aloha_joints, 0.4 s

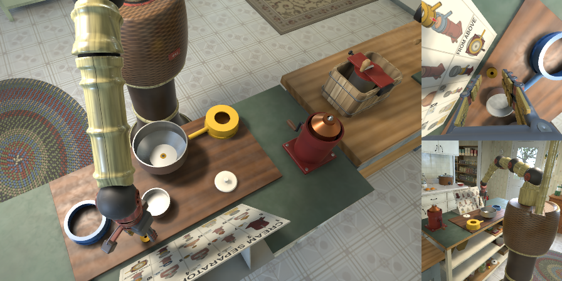R joints 44 74 0 60 0 46 -149, 585 -540 76, 0 1 -100, -97 -25 0, 53. Torso joints 463. Base. Camera 847 -585 907, -32 42 -85, 76 64 3
[0.774, 1.300, -0.006, 1.042, 0.007, 0.809, -2.600, 0.40, 0.463, 0.000, 0.000, 0.000]

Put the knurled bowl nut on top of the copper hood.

[0.777, 1.325, -0.006, 1.018, -0.002, 0.805, -2.593, 0.40, 0.464, 0.000, 0.000, 0.000]
